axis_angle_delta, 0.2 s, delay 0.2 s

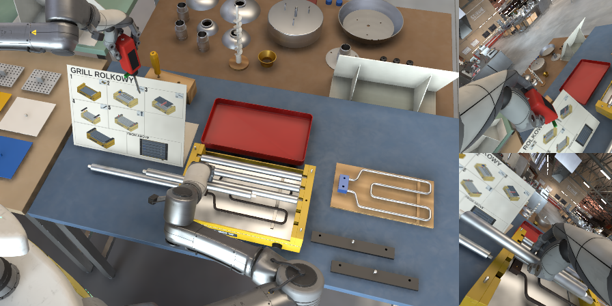R 554 1 167, 23 10 -97, 89 37 25, 19, tips 16 33 134, 25 68 136, 7 69 135, -12 69 131. L 643 297 466, 0 0 -100, -100 0 0, 36, tips 14 -24 134, 25 -75 135, 7 -76 135, -11 -47 60. Base. Camera 146 -482 1280, 41 36 -84, 61 -79 -4

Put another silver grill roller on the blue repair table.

right position: -3.9 9.5 0.6; rotation: -0.30 0.93 0.19 2.2; gripper: 0.4; thumb: 0.0 2.5 -0.9; index: -0.2 -1.5 -0.5; middle: 0.0 -0.7 -0.3; ring: 0.0 -0.4 -0.1
left position: 0.0 0.0 0.1; gripper: 2.1; thumb: 0.2 -3.6 -1.2; index: -0.2 1.8 -0.5; middle: -0.1 1.9 -0.7; ring: 0.0 0.1 0.0
base: 0.0 0.0 0.0
